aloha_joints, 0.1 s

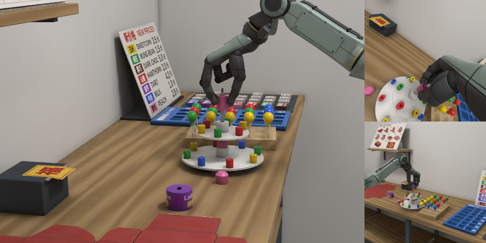R joints 14 15 106 7 -83 -10, 649 -100 1021, 2 -1 -100, 100 -4 2, 18, tips 20 38 148, 31 75 150, 8 76 149, -14 52 67. Torso joints 777. Base. Camera 317 1330 1324, 28 -93 -24, -96 -29 -2
[0.250, 0.260, 1.843, 0.123, -1.447, -0.182, 0.16, 0.020, 0.038, 0.148, 0.031, 0.075, 0.150, 0.008, 0.076, 0.149, -0.014, 0.052, 0.067, 0.777, 0.000, 0.000, 0.000]

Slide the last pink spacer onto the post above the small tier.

[0.250, 0.235, 1.800, 0.125, -1.375, -0.190, 0.03, 0.020, 0.046, 0.146, 0.030, 0.071, 0.149, 0.008, 0.072, 0.148, -0.014, 0.052, 0.067, 0.777, 0.000, 0.000, 0.000]
